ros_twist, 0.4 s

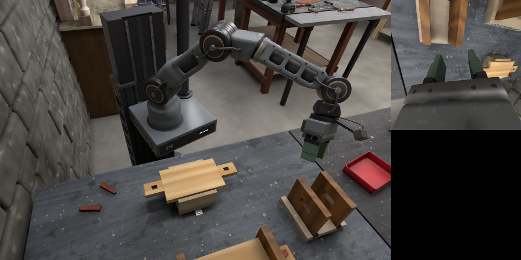R 600 198 201, 31 -36 -88, 3 -92 39, 49. Base. Camera 779 -344 715, -59 42 -69, 55 83 3

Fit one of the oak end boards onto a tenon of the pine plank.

twist: {linear: {x: 0.112, y: 0.082, z: -0.042}, angular: {x: 0.65, y: -0.39, z: -0.45}}
gripper: {position: 0.049}
cmd_vel: {linear: {x: 0.000, y: 0.000}, angular: {z: 0.000}}
